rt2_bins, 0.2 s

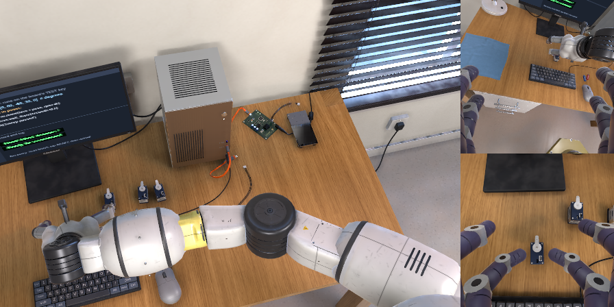R 944 95 75, 53 -27 -80, -44 -90 1, 146, tips 29 -86 235, 29 85 235, -29 34 234, -29 -34 235. L 699 456 353, 60 -47 -65, -38 -88 29, 202, tips 29 117 235, 29 -117 235, -29 -117 235, -29 117 235. Camera 264 196 1451, 35 -37 -86, -69 -72 3

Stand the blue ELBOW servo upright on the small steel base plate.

0 129 128 117 128 128 128 71 128 128 128 128 128 128 128 128 128 128 128 128 128 128 128 128 128 128 0 128 128 128 128 128 128 128 128 128 128 128 128
